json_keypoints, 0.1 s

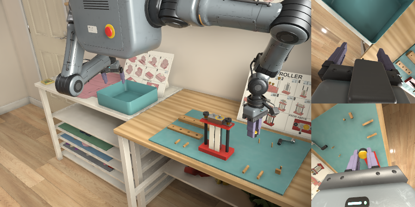R 250 -441 168, 0 0 -100, -98 21 0, 25. L 255 382 226, 23 12 -97, 49 -87 2, 94. Base. Camera -712 -811 783, 66 61 -43, 65 -76 -7
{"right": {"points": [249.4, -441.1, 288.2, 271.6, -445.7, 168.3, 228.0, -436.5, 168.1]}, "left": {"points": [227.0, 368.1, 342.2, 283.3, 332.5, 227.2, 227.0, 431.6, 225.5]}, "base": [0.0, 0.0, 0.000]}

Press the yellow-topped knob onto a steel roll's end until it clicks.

{"right": {"points": [257.8, -397.1, 319.2, 267.9, -399.6, 199.2, 248.5, -394.6, 199.2]}, "left": {"points": [227.0, 368.3, 342.3, 283.3, 332.7, 227.3, 227.0, 431.8, 225.6]}, "base": [0.0, 0.1, 0.000]}
